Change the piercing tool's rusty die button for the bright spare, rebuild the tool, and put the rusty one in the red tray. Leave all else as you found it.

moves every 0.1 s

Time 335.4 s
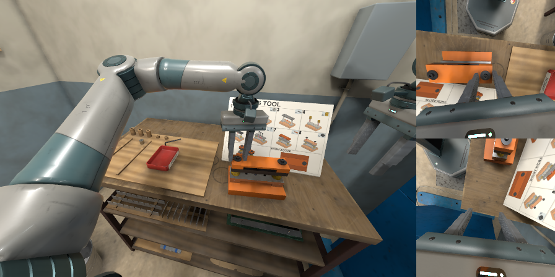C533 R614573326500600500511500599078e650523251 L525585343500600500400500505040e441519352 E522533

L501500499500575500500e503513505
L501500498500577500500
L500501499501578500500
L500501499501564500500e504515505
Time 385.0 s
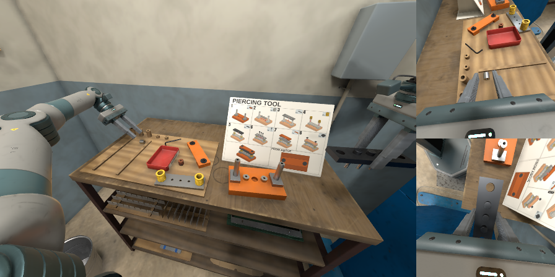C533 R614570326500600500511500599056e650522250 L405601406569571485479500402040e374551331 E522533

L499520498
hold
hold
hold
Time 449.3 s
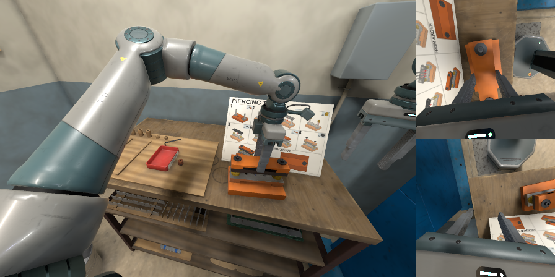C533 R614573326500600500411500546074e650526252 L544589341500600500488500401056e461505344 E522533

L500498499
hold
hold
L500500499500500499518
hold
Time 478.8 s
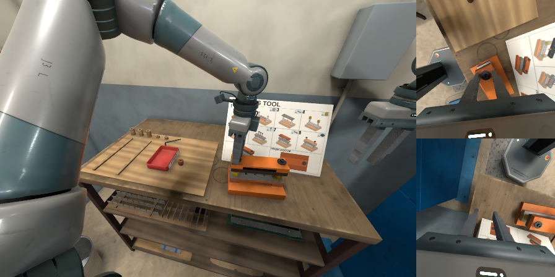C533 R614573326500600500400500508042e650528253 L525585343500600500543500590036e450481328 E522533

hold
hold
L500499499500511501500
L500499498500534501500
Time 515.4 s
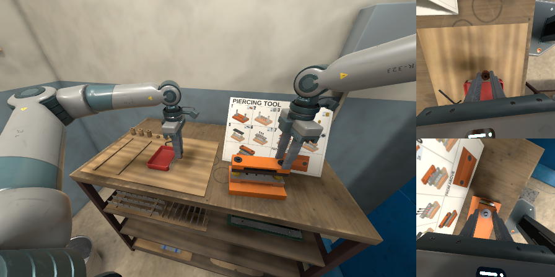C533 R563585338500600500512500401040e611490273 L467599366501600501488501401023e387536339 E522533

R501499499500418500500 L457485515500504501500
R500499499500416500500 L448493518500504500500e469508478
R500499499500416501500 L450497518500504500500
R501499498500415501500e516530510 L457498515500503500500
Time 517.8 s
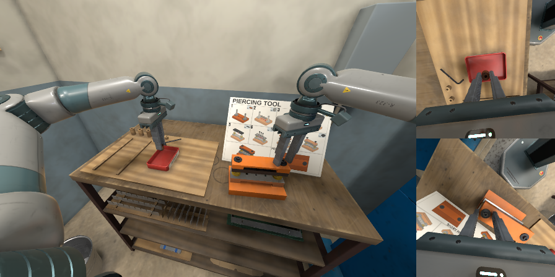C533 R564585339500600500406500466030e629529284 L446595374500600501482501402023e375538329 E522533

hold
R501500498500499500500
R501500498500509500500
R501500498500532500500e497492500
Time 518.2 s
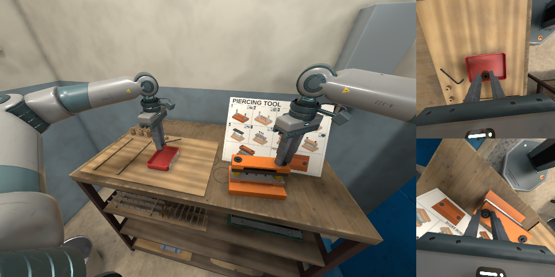C533 R564585339500600500407500464029e629529284 L446595374500600501482501402023e375538329 E522533

R501500498500555500500
R500500498500572500500
R500500498500579500500e495483497
R500500498500582500500
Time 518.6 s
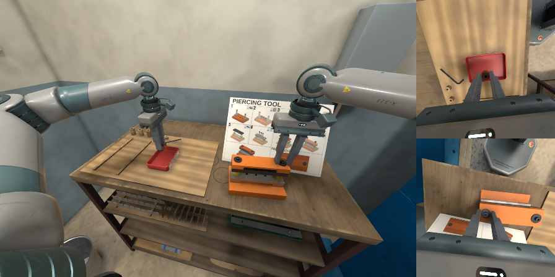C533 R564585339500600500401500516029e628526283 L446595374500600501482501402023e375539330 E522533

R500500498500583500500
R500500498500584500500e494482497
R500500498500584500500
R500500498500584500500e492478496
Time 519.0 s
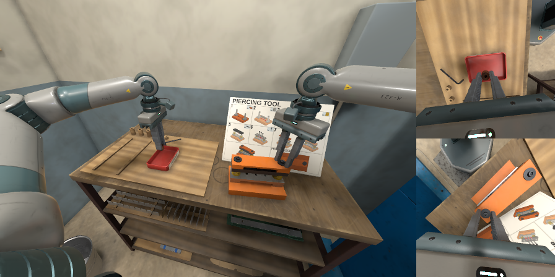C533 R564585338500600500448500586029e627520281 L446595374500600501482501402023e374538330 E522533

R500500499500583500500
R500500499500583500500
R500500499500583500500e489477496
R500500499500584500500
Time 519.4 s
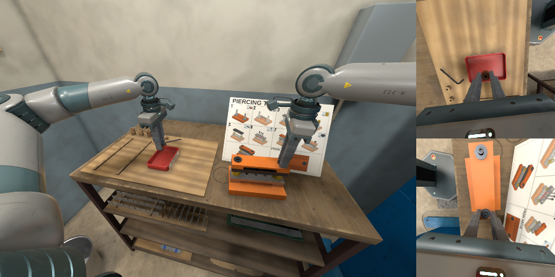C533 R564585338500600500533500595029e625513279 L446595374500600501482501402023e375539330 E522533

R500500499501584500500
R500500499501584500500e487476495
R500500500501584500500
R500500500501584500500
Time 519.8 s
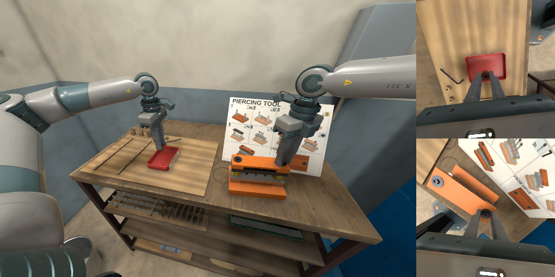C533 R564585338500600500597500524029e622506277 L446595374500600501482501402023e375539330 E522533

R500500500500584499500e481473495
R500500500500583499500
R501500500500583499500
R501500499500584499500e475470494
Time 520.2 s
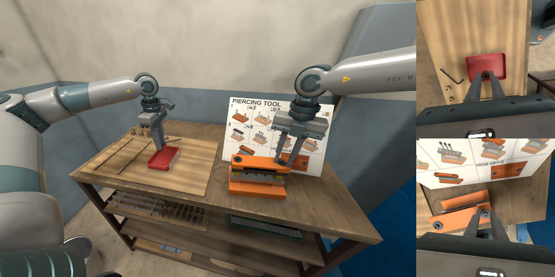C533 R564585339500600499581500441029e617497275 L446595374500600501482501402023e375538330 E522533

R500500499501575500500
R500500499501553500500
hold
R501500499500513500500
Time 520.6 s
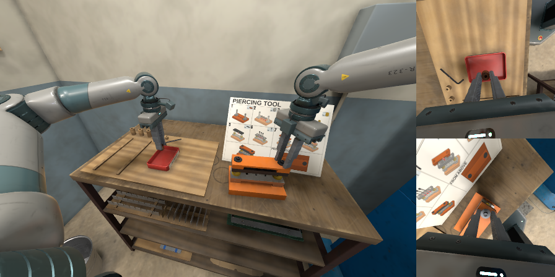C533 R564585339500600500533500405029e612490273 L446595374500600501482501402023e375538330 E522533

hold
hold
hold
hold
R501500499500514500500
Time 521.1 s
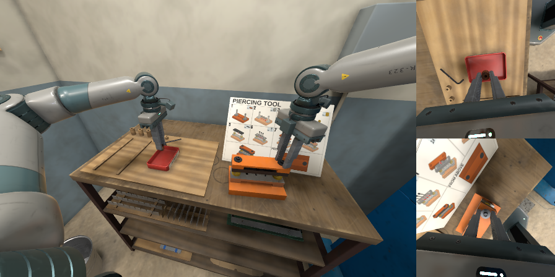C533 R564585338500600500526500403029e612490273 L446595374500600501482501402023e375538330 E522533

R501500499500529500500e493497503
R501500499500542500500e493497503
R500500499500545500500
R501500499500534500500
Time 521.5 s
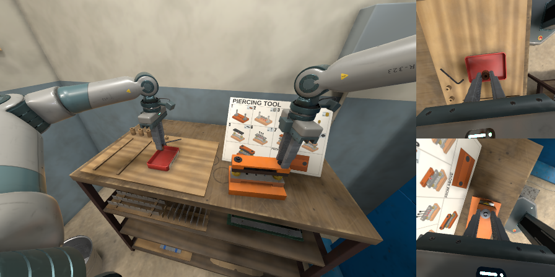C533 R564585339500600500499500400029e610489272 L446595374500600501482501402023e375538330 E522533

R501500499500521500500
hold
hold
hold
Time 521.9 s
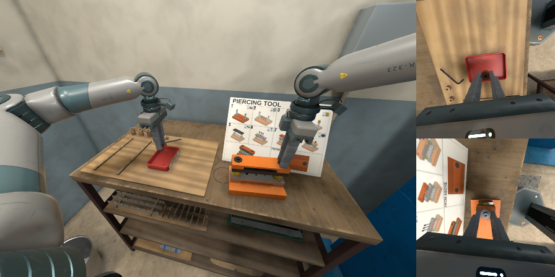C533 R564585338500600500475500403029e609487272 L446595374500600501482501402023e375538330 E522533

hold
R501500499500501500510
R501500499500500500507
R500499499500498500500
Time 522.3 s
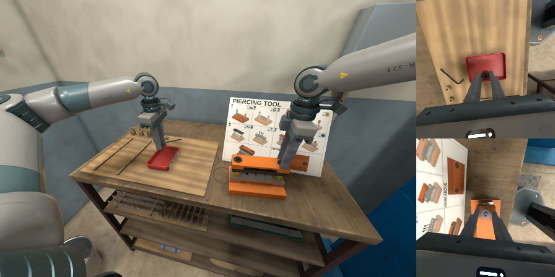C533 R564585339500600500474500403036e609487272 L446595374500600501482501402023e375538330 E522533

R500498498500485500500
R500497498500471500500
R501496498500459500500
R501496499500456500500
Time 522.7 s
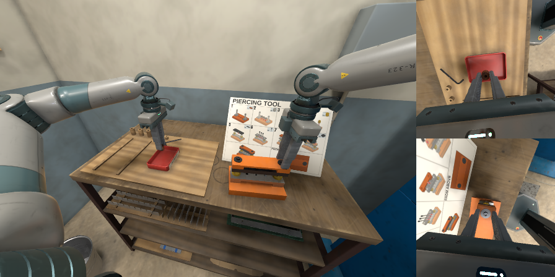C533 R564585338500600500491500400036e611490272 L446595374500600501482501402023e375538330 E522533

R501497499500466500500
R501498499500480500482
hold
hold
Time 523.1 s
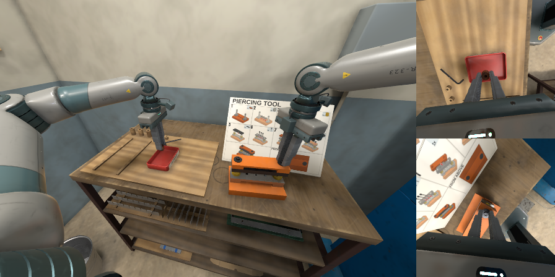C533 R564584338500600500525500403018e614493273 L446595374500600501482501402023e375538329 E522533

hold
hold
R500501499
R500502499
hold
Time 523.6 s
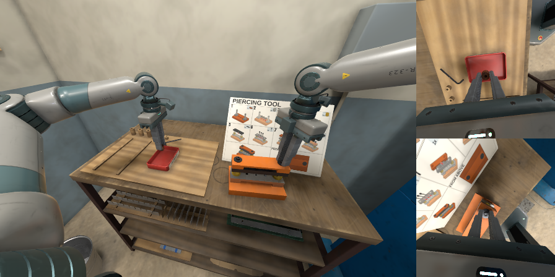C533 R564585339500600500526499403018e614493273 L446595374500600501482501402023e375538330 E522533

R501502498500500500482
R501501498
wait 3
R501505499
R501510499
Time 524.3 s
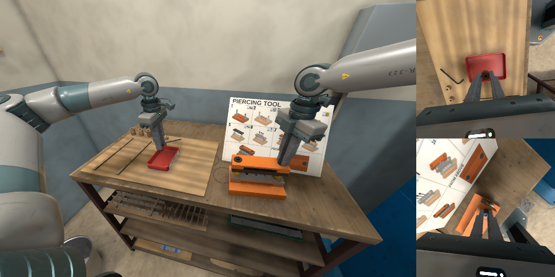C533 R564585339500600500526499403012e614493274 L446595374500600501482501402023e375539330 E522533

R501515499
R501519499500501500500
R501520499500507500500
R501520499500514500500
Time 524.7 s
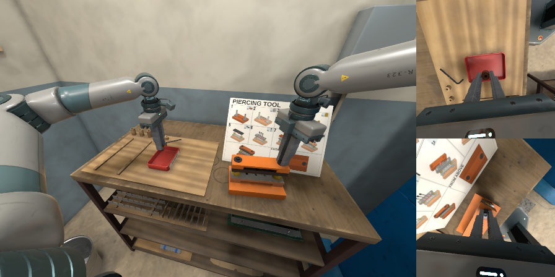C533 R564585340501600501524501403012e614493275 L446595375500600501482501402023e375539331 E522533

R501520499499520501500
R501520499499524501500
R501520499499526501500
R501520499499526500500
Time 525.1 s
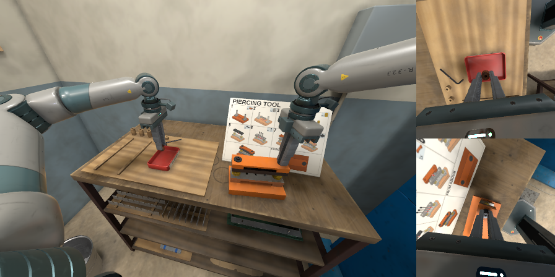C533 R564585340500600501501501400012e613492274 L446595375500600501482501402023e375539331 E522533

R501520499499526500500
R501520499499525500500
R501520499499519500500
hold
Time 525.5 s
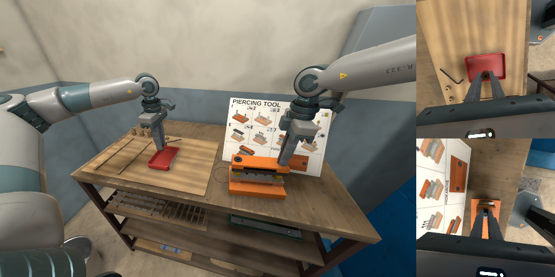C533 R564585340500600500479501402013e611489274 L446595375500600501482501402023e375539331 E522533

R501515499
R501510499
R501505499
R501500499500502500527
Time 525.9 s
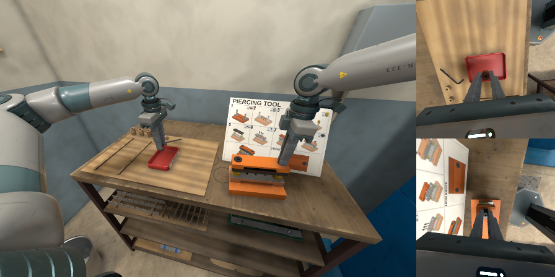C533 R564585339500600500476500403012e610489273 L446595375500600501482501402023e375539331 E522533

hold
R501500498
hold
R500496497
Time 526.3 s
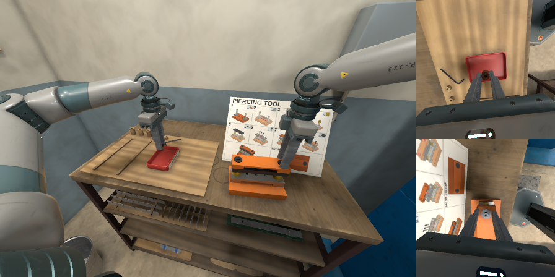C533 R564585338500600500475500403039e609488272 L446595374500600501482501402023e375538329 E522533

R500496498
R500495499
hold
hold
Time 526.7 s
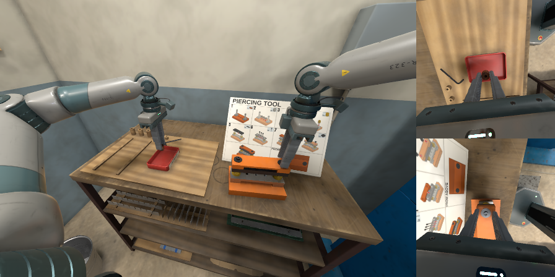C533 R564584339500600500475500403039e609488272 L446595374500600501482501402023e375538330 E522533

hold
hold
R501500498500500500511
hold
hold
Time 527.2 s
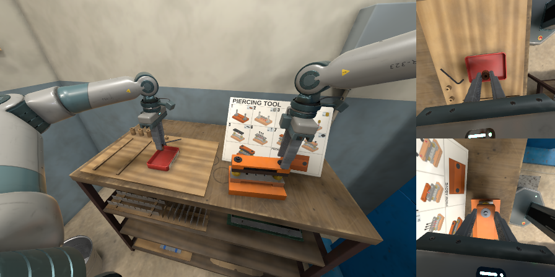C533 R564584339500600500475500403051e609488272 L446595374500600501482501402023e375538330 E522533

hold
R501498499 L501501498
R502489498500499501500 L501510499
R505480497500497501500 L501520499
R515475493500490501500 L500530499
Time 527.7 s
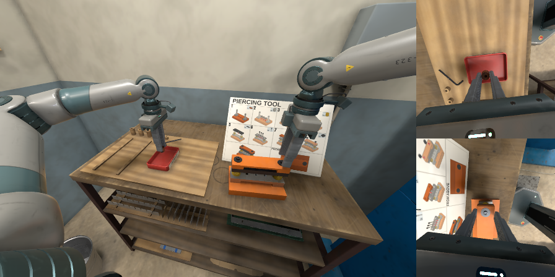C533 R564580338500600500476500403050e610487271 L446599374500600501482501402023e375539330 E522533

R527475488500482500500 L500534498
R542478483500472500500 L501530498
R554481478500464500500e541512470 L501523498
R561484474500459500500 L501514498
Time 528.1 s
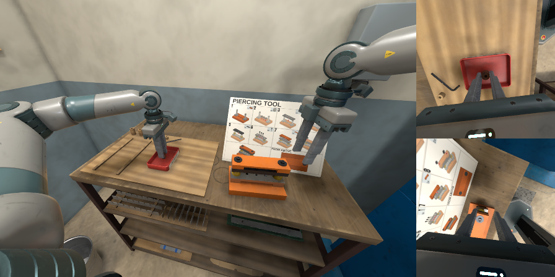C533 R577574334500600500505500400050e619488263 L446608374500600500482500402023e374543330 E522533

R565485473500457500500
R565485472500456500500 L500502499
R566485472500455500500
R565486473500456499500
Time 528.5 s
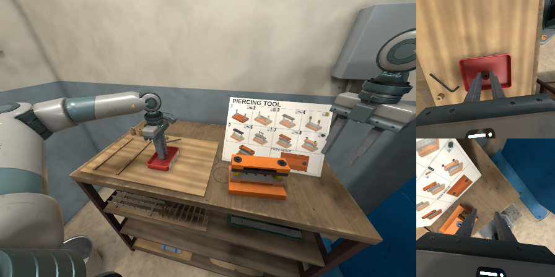C533 R596569326499600500549501413050e634495251 L446609374500600501482501402023e373544330 E522533

R563487474500458499500e533522466
R554489477500464499500e525518471 L500501499500500500500
R543491482500471499500
R527494488500481500500
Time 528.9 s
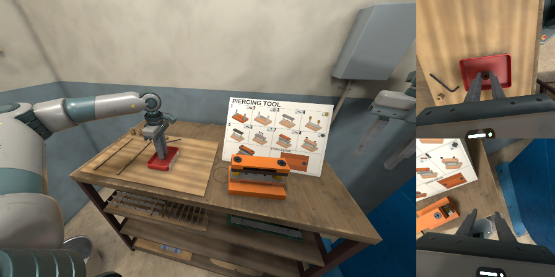C533 R612566320500600500578500437050e643502241 L446609374500600501482501402023e373544330 E522533

hold
hold
hold
hold
hold
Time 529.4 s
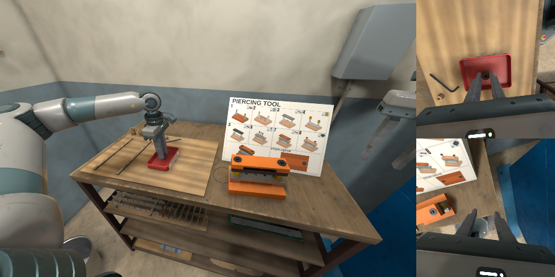C533 R614565319500600500581500442050e645503239 L446609374500600500482500402023e373544330 E522533

L500501499500500500517
hold
hold
hold
L501497498
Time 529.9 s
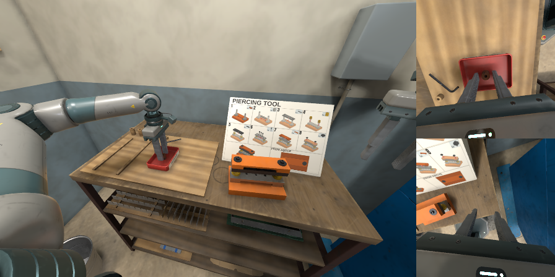C533 R614565319500600500581500442050e645503239 L446609374500600500482500402040e373544330 E522533

L501487498
L501475499
L501457499e503485500
L500443499e507477501
